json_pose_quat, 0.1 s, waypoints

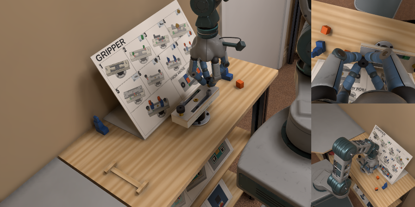R 426 -49 108, 0 0 -100, 44 90 0, 19, tips 0 -18 157, 18 0 157, 0 20 157, -19 0 157. Base. Camera -123 581 722, 62 -46 -64, -68 -72 -14
{"arm": {"position": [0.426, -0.049, 0.108], "rotation": [0.002, 0.224, 0.975, 0.001], "gripper": 0.019, "thumb": [0.000, -0.018, 0.157], "index": [0.018, 0.000, 0.157], "middle": [0.000, 0.020, 0.157], "ring": [-0.019, 0.000, 0.157]}, "base": [0.000, 0.000, 0.000]}

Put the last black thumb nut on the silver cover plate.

{"arm": {"rotation": [0.002, 0.467, 0.884, 0.000], "gripper": 0.005, "thumb": [0.000, -0.010, 0.153], "index": [0.005, 0.000, 0.150], "middle": [0.000, 0.007, 0.151], "ring": [-0.004, 0.000, 0.150]}}
